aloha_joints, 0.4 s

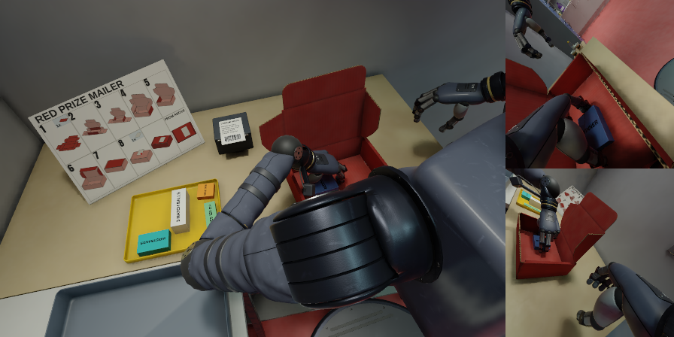R joints 7 83 -29 127 74 -25 -4, 429 -251 146, 18 17 -97, 70 66 25, 52, tips 14 14 125, 21 80 126, 4 81 125, -13 81 121, -27 83 110. L joints 30 33 -53 106 61 -63 -45, 434 49 21, 17 -1 -98, 3 100 0, 88, tips 15 5 124, 24 -98 125, 6 -98 125, -10 -41 62, -22 -40 56. Torso joints 731. Base. Camera -65 307 739, 66 -9 -75, -28 -95 -13
[0.515, 0.580, -0.916, 1.857, 1.064, -1.106, -0.791, 0.92, 0.015, 0.005, 0.124, 0.024, -0.098, 0.125, 0.006, -0.098, 0.125, -0.010, -0.041, 0.062, -0.022, -0.040, 0.056, 0.125, 1.450, -0.511, 2.223, 1.286, -0.443, -0.063, 0.54, 0.014, 0.014, 0.125, 0.021, 0.080, 0.126, 0.004, 0.081, 0.125, -0.013, 0.081, 0.121, -0.027, 0.083, 0.110, 0.731, 0.000, 0.000, 0.000]

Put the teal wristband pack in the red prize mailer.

[0.596, 0.598, -0.877, 1.967, 1.112, -1.221, -0.688, 0.92, 0.015, 0.005, 0.124, 0.024, -0.098, 0.125, 0.006, -0.098, 0.125, -0.010, -0.041, 0.065, -0.022, -0.040, 0.057, 0.125, 1.450, -0.511, 2.222, 1.287, -0.443, -0.064, 0.54, 0.015, 0.014, 0.125, 0.021, 0.080, 0.126, 0.004, 0.081, 0.125, -0.013, 0.081, 0.121, -0.027, 0.083, 0.110, 0.731, 0.000, 0.000, 0.000]
